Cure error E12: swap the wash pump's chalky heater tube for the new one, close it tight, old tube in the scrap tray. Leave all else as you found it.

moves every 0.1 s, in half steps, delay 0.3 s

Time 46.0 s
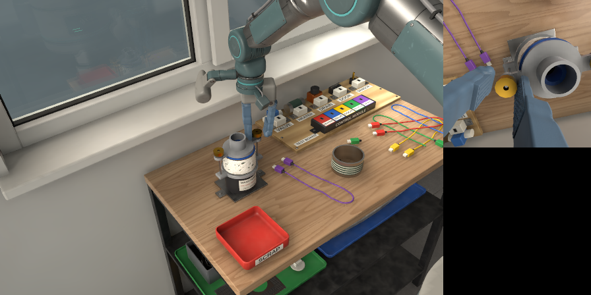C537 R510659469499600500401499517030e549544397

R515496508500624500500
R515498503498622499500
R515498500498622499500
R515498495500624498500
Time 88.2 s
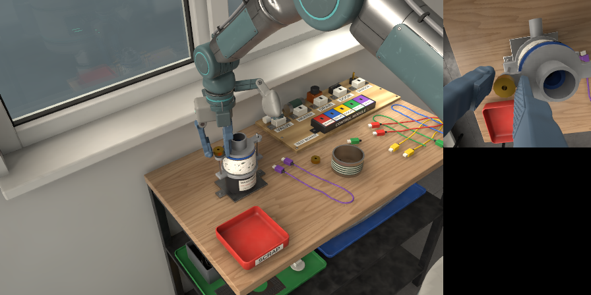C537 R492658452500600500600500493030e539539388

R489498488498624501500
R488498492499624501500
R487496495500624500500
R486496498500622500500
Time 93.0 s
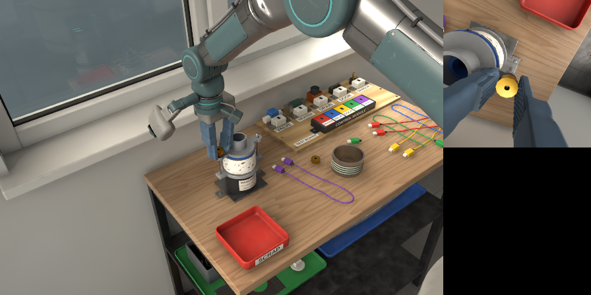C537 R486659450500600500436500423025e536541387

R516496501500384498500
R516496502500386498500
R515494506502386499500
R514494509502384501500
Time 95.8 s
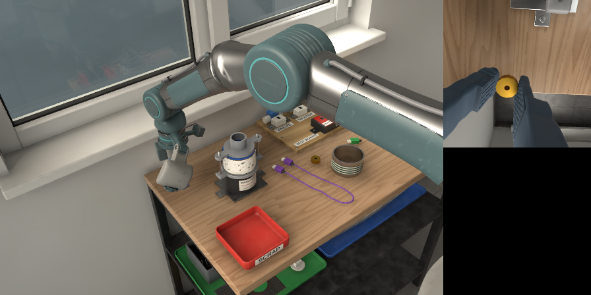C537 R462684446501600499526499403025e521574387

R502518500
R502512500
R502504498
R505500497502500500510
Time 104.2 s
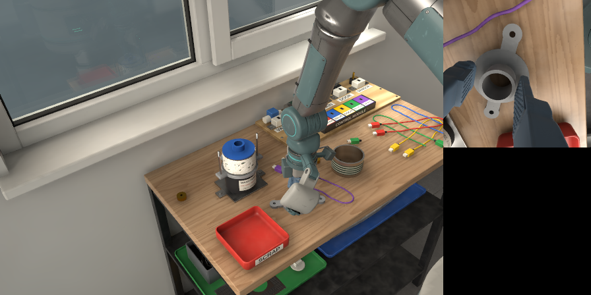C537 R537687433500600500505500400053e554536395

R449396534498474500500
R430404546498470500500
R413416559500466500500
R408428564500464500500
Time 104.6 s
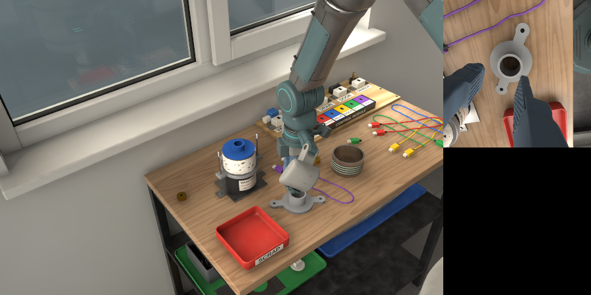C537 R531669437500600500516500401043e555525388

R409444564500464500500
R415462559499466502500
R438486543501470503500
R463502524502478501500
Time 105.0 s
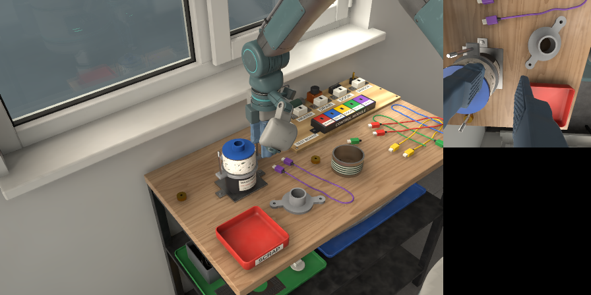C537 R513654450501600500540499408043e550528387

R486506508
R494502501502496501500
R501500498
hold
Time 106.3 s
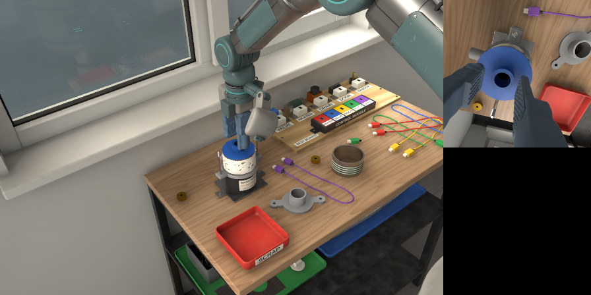C537 R504658456500600500555500416043e545537391

R498504503
hold
hold
R501498498
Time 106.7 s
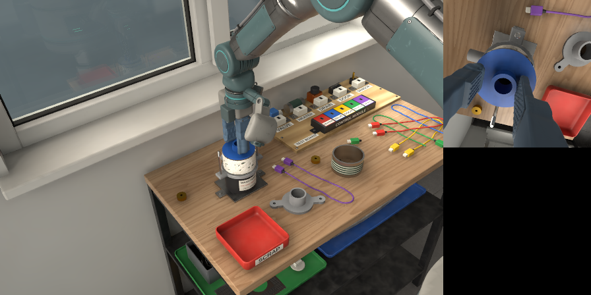C537 R503661457500600500555500416043e544539392

R501498498500500500460
R501498498500500500460
R501498498500500500460
R501498498500500500460
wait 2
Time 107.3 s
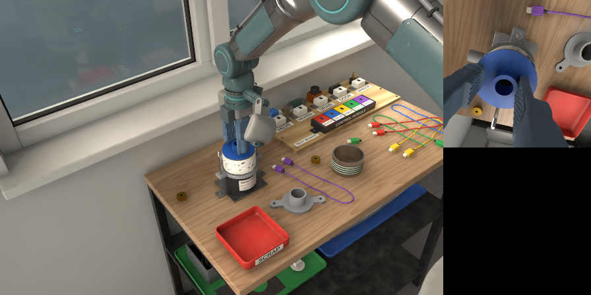C537 R503661457500600500555500416032e544540392

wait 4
R501488498
R499476497
R500456496502502501500
R497442491500504500500
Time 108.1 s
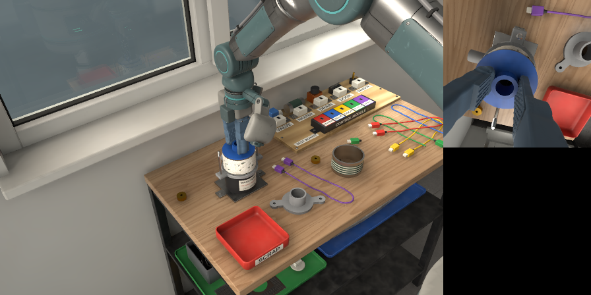C537 R503661457500600500555500416030e544540392

R483434478500510500500
R466442460500516500500
R446466435500522500500
R429492417500524500500
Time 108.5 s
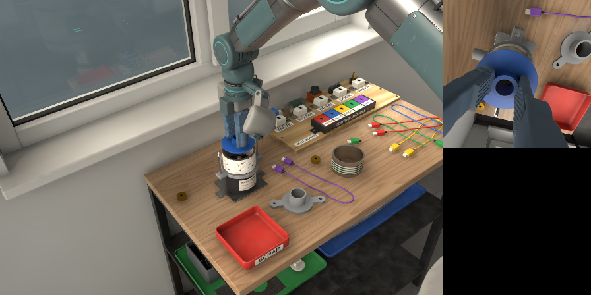C537 R503652456500600500553500415030e545533388

R421528407500526500500
R424556409498526499500
R437586424497522501500
R453604444499518502500
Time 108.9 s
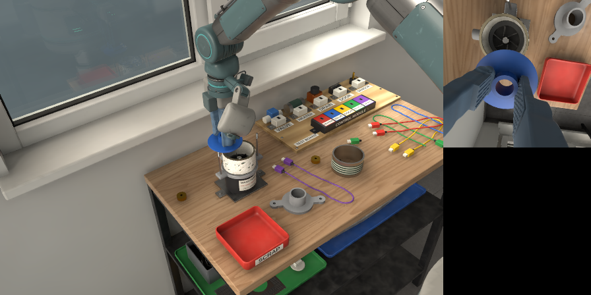C537 R490647443500600501539501408030e538529380

R476618468499512502500
R491620485500508502500
R501602496
R504576501
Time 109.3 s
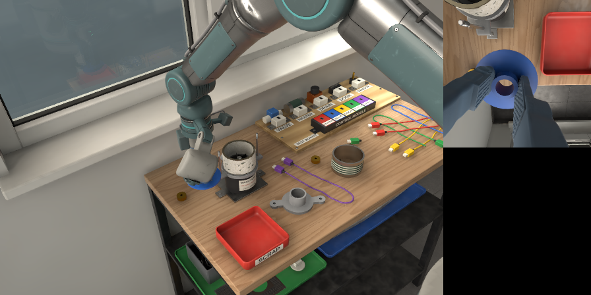C537 R478666429501600500524500403030e527540379

R504548501
R504532501
R502518500
R502510500
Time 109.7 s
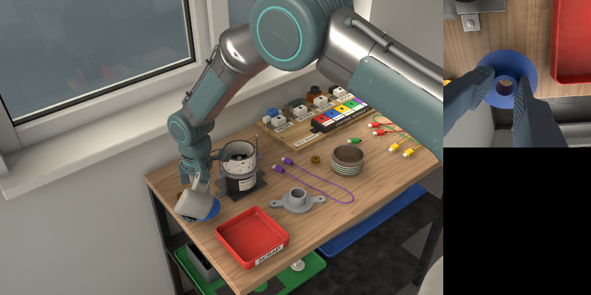C537 R477686428500600499522499402030e524552382

R502504498
R502500498502500500513
hold
hold
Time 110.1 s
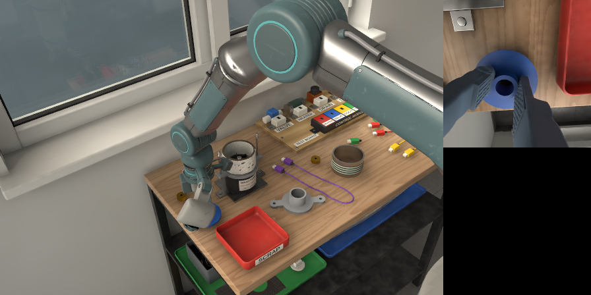C537 R477690428500600500522500402030e523555383

hold
hold
hold
R503492495
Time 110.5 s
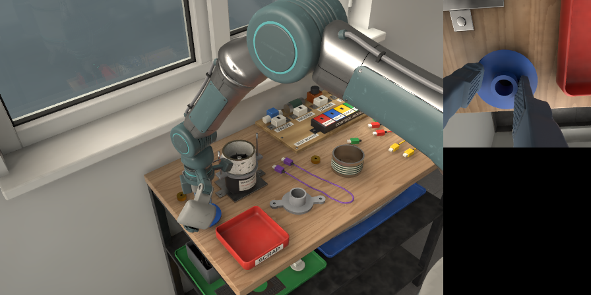C537 R477690428500600500522500402043e523555383

R504484493
R503468495
R503450497500500500476
R504424501500498500500
R509404504500494500500
R521390515498490500500
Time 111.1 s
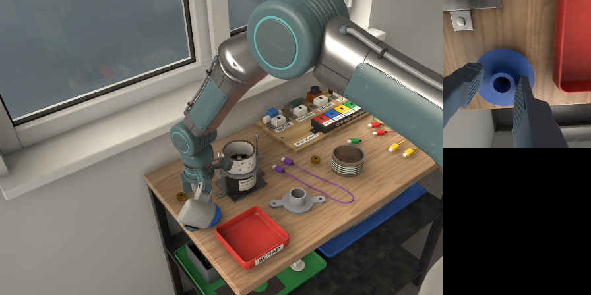C537 R478686427500600500522501402043e524550381

R537390526498488500500
R555400542500484500500
R571418551500480500500
R585442563498476499500
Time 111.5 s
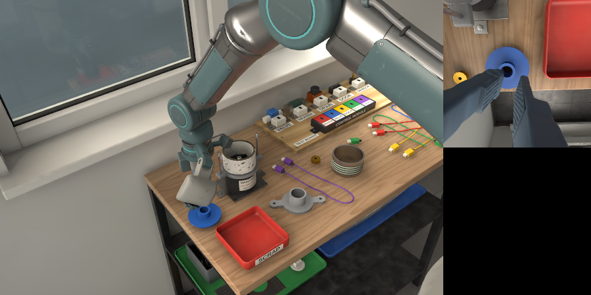C537 R480667429500600500527500404019e531536379

R592470568498474499500
R586500564500476500500
R571522551501478498500
R544532532501484498500
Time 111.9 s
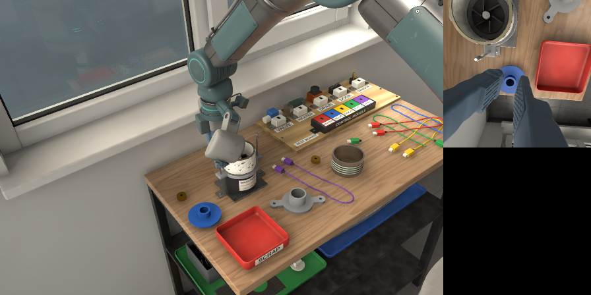C537 R495652440499600500541500409019e542528382

R523532516501490498500
R509518505503496499500
R503506499
hold
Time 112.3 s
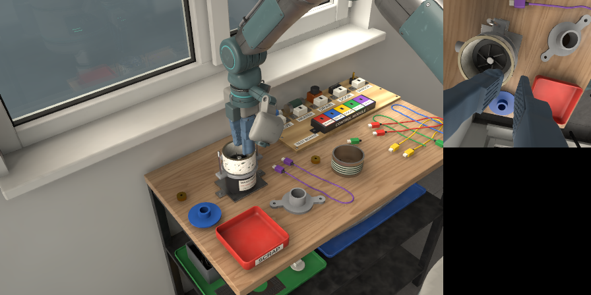C537 R507657450500600499553500415019e547532388

hold
R498510496
R498526496
R498540496
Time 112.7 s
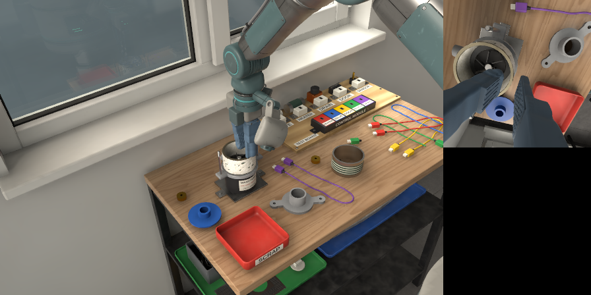C537 R508659450500600500554500416019e547532388

R501542498
R500534500
R498522503
R497510505
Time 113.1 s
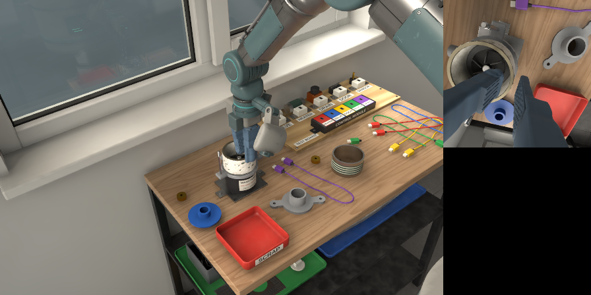C537 R508665450500600500554500416019e545537390

R497504505
hold
hold
R501498498
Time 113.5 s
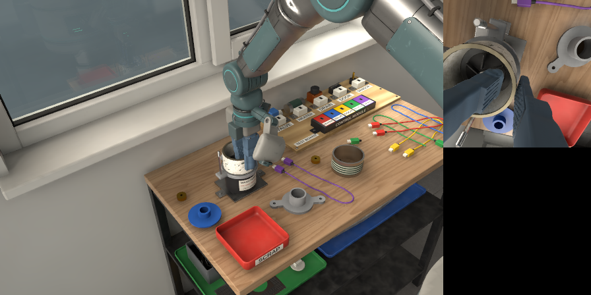C537 R507669451500600500554500416019e544540392

R501498498500500500481
hold
hold
hold
hold
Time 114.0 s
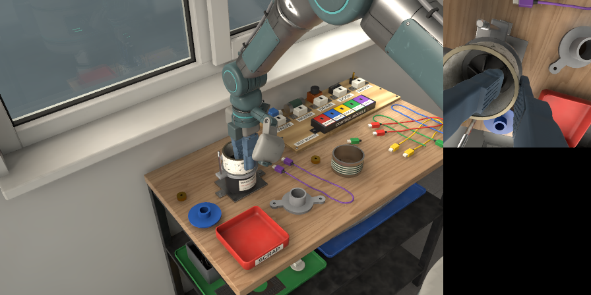C537 R507670452500600500554500416016e544540392

hold
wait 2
R501488498
R501476498
R500458500
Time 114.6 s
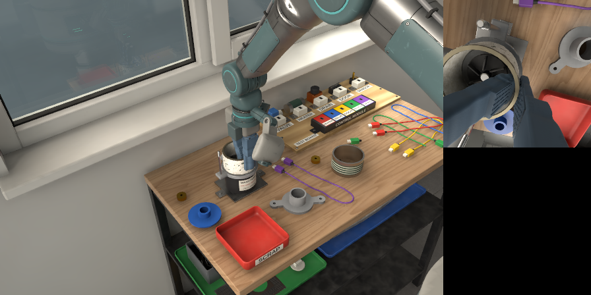C537 R507670452500600500554500416004e544540392

R500448496
R505452482
R513468461
R525484428
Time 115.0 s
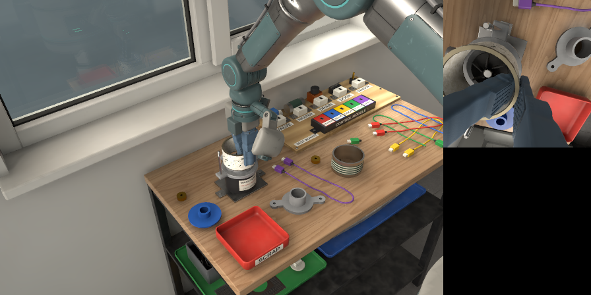C537 R507663452500600500554500416004e545536390

R535496401
R542508379
R542516375
R540526378
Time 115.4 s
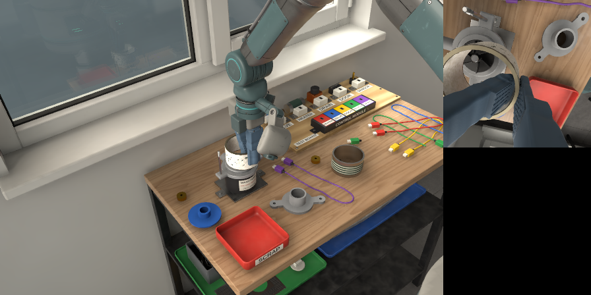C537 R511660439500600501554501416004e547526383

R536532392
R527532422
R516528453
R507516481
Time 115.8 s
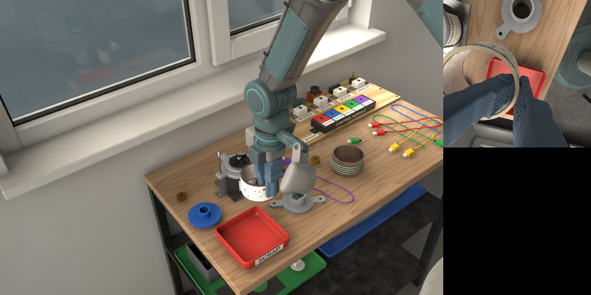C537 R519665414500600501554501416004e547518375

hold
hold
R501496498
R499498497
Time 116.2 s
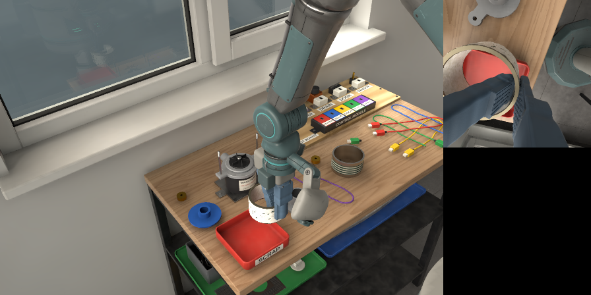C537 R521670408500600500554500416004e546519375

R490498494
R476500489
R460510481
R452524479
R460542482
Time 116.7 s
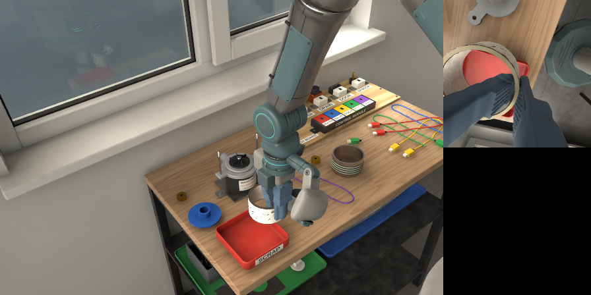C537 R519670408500600500554500416004e544519375

R477554488
R493554493
R498544499
R503530499
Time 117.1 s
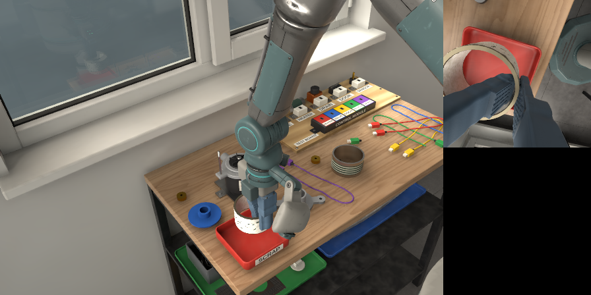C537 R511676404501600500554499416004e536527375

R503518499
R503510499
R500508500502500501514
hold
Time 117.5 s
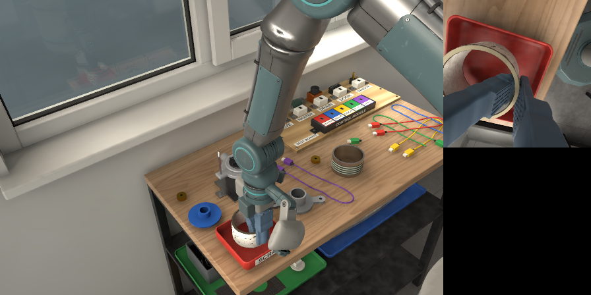C537 R510685404500600500554500416004e533532378

R501500498500500500500
hold
hold
hold
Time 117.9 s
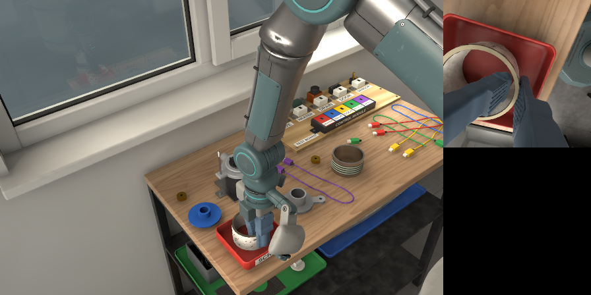C537 R510687404500600500554500416020e533534379

hold
R503498499
hold
hold
R503498499
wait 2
R503490495
R504480493
R503464495
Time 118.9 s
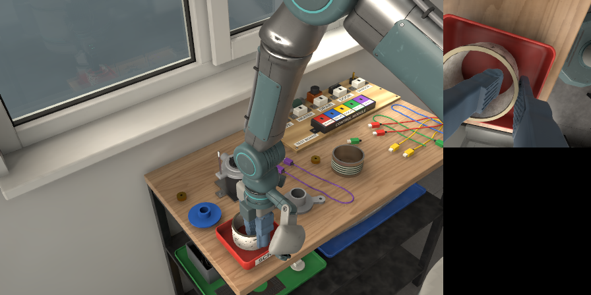C537 R510687404500600500554500416020e533534379

R504454498
R510452504
R519458512
R540468530
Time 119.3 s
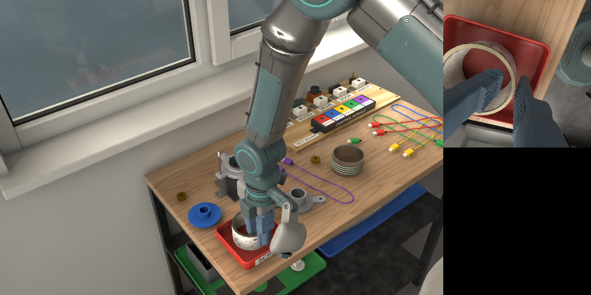C537 R510683403500600500554500416020e535529376

R564476548
R586480567
R596484576
R601486579
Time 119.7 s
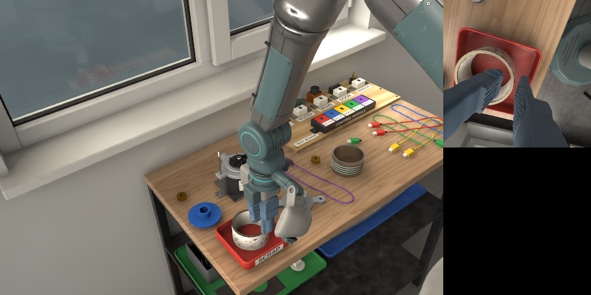C537 R516675407500600500554500416020e543523378

R601488579
R601490579
R601492579
R601496579
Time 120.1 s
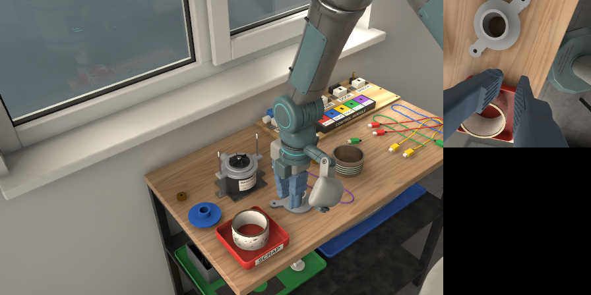C537 R535672423499600499554500416020e557522386

R600498578
R600502578
R600504578
R595510575
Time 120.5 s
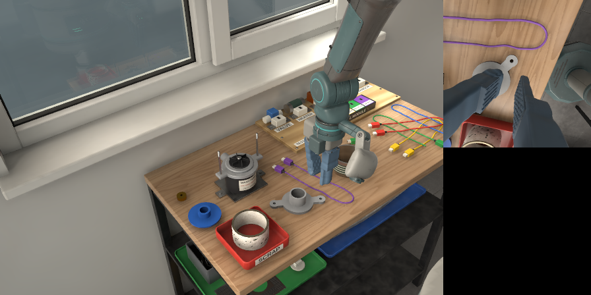C537 R556671439499600499554500416020e571525394

R583514567
R560518548
R537520528
R515512510
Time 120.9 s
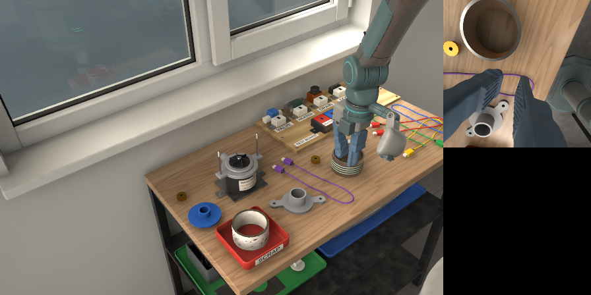C537 R576673455500600499554500416020e584532401

hold
hold
hold
hold
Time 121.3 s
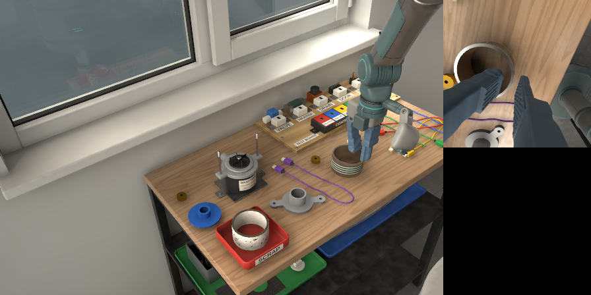C537 R583677460500600500554500416020e587535404

hold
R498498496
hold
hold
hold
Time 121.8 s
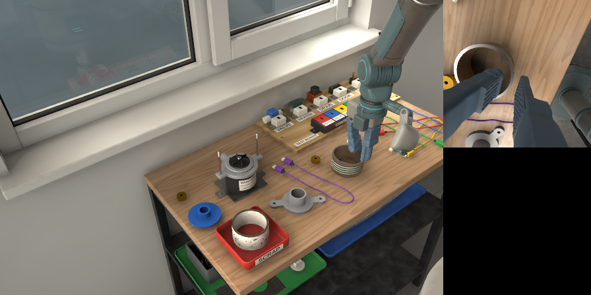C537 R583677460500600500554500416020e586535403

R498508496
R497522493
R497538493
R498544496
R497538501
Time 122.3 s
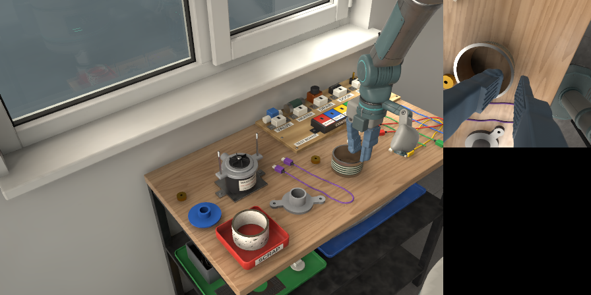C537 R583678460500600500554500416020e586537404

R496524502
R494510506502500501500
R495504504
hold
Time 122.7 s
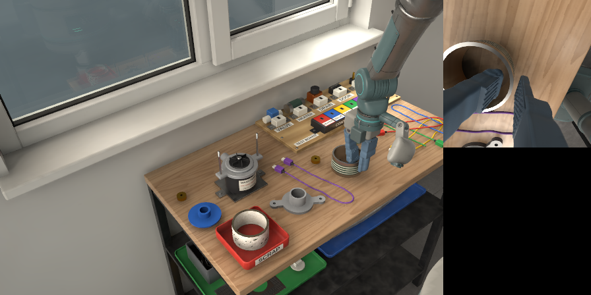C537 R582687460500600500554500416020e585543407

hold
R499496497500500500480
hold
hold
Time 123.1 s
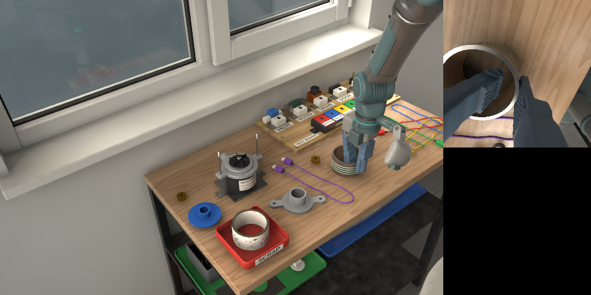C537 R582688461500600500554500416020e585544408

hold
hold
hold
hold
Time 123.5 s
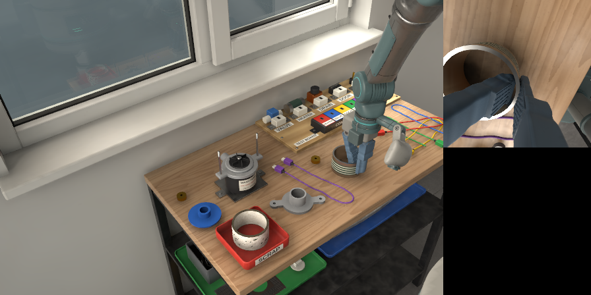C537 R582688461500600500554500416004e585544408

hold
R500488500
R498478499
R497462498
R489448495
R465428492
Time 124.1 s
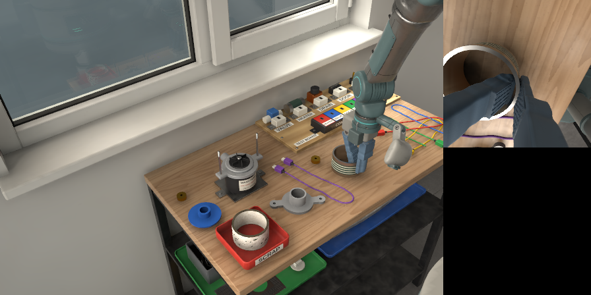C537 R582686461500600500554500416004e585543407

R440416490
R416414487
R403420485
R392426483
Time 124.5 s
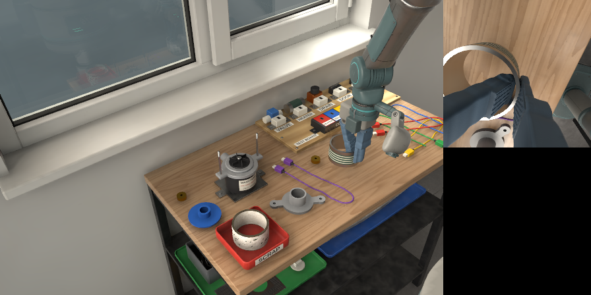C537 R575673460500600500554500416004e582533402

R388432483
R385438484
R383444483
R380452483
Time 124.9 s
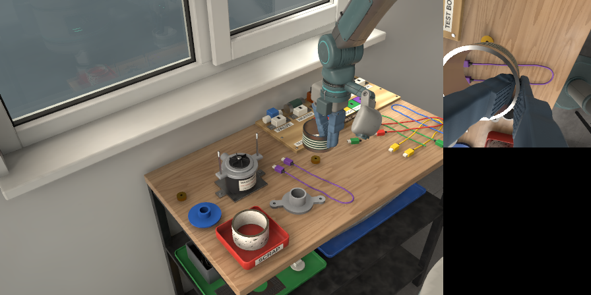C537 R554659457501600500554500416004e571525394

R380460481
R377470481
R381482482
R401504485
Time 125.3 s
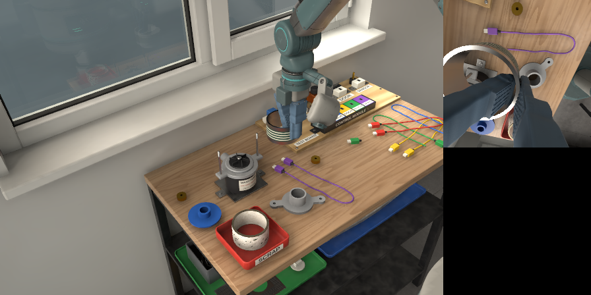C537 R530649454501600500554500416004e559523388

R428526490
R461548494
R485562498
R497560498
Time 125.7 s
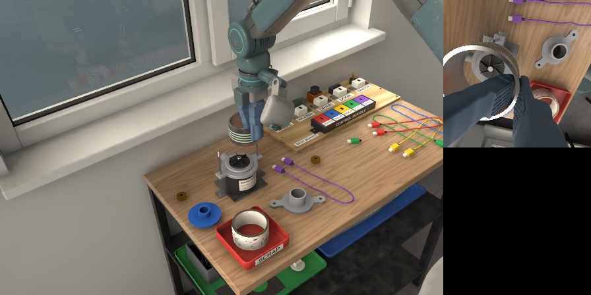C537 R509650452501600500554499416004e549528386

R501546498
R501522498
hold
hold
